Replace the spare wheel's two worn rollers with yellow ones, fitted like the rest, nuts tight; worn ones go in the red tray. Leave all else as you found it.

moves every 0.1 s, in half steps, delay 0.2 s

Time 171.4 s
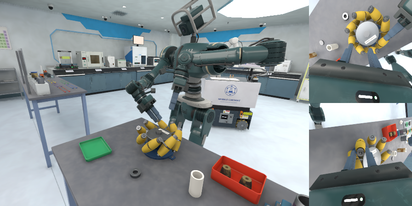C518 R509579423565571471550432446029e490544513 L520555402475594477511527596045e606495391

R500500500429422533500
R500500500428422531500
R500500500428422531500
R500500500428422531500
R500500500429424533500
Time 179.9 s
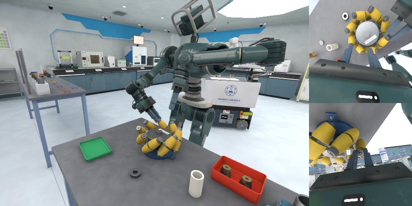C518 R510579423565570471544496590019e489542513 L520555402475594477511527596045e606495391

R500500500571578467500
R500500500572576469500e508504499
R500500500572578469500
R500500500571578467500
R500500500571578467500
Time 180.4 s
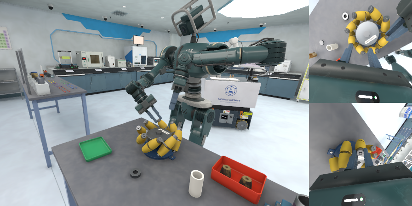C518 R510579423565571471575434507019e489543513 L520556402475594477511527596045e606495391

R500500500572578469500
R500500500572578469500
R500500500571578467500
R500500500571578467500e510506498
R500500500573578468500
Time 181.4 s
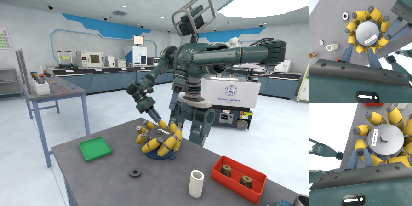C518 R510579423565570471453507412019e492544512 L520555402475594477511527596045e606495391

R500502500545550478500
R500500500543550479500
R500500500542546482500
R500500500526526489500
R500500500507508497500
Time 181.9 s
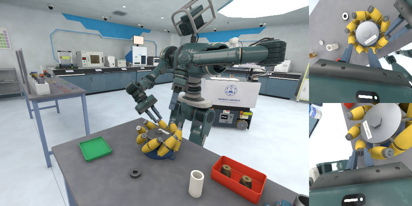C518 R510579423565570471427547451020e492545512 L520555402475594477511527596045e606495391

hold
hold
R500500500506506498500
R500500500511512495500
R500500500509510496500
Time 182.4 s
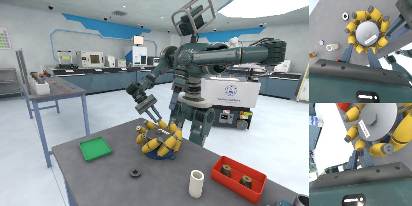C518 R510579423565570471425553461020e493545512 L520555402475594477511527596045e606495391

R500500500506506498512
hold
R500500500502502499500
hold
hold
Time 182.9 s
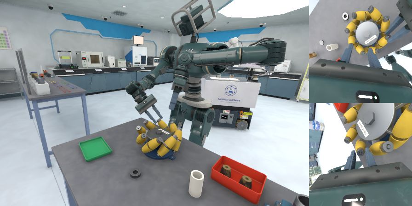C518 R510579423565571471424557468031e493545512 L520555402475594477511527596045e606495391

hold
R496496502 L502494495500500500515
R489488505 L506488489
R481476511e492500506 L514476481499500498500
R472466516500500504529 L520464472498498496500
R464458527497498512500 L526454460497498497500
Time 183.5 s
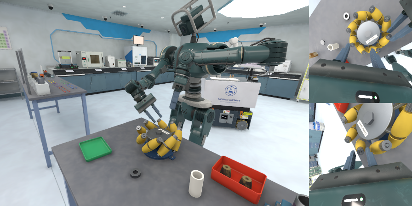C518 R508578424565571471424557468031e492544512 L521554400475594477511527596060e607495391

R459450535495496518500 L530448454497498497500
R459446542493496525500 L526452460497498497500
R461444545491494530500 L521460467
R466450543493494529500 L516472476498500496500
R472458536493494525500 L511484484
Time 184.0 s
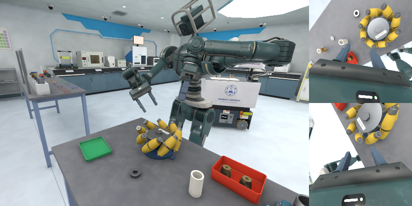C518 R498565433553579469417542464060e484544519 L528541389478594474510529595060e614495393

R481472526496496517500 L504494494
R487484516498498510500
R494492507500498504500
hold
hold
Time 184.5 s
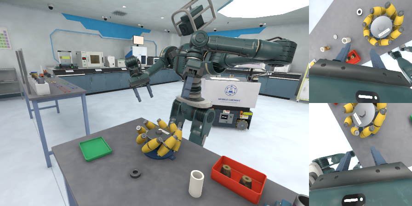C518 R492556441539586467412525459060e477542526 L530538386479594473511529595060e616495393

hold
hold
hold
hold
hold
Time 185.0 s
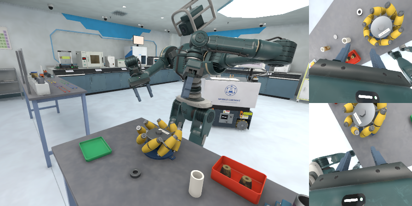C518 R492556441540586467412525459060e477542526 L530538387479594473511529595060e616495393

hold
hold
hold
hold
hold
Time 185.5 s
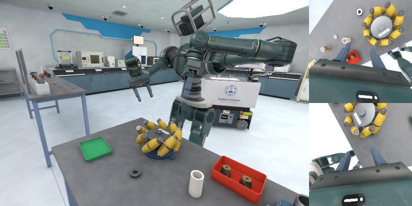C518 R492556441540586467412525459060e477542526 L530538387479594473511529595060e616495393

done
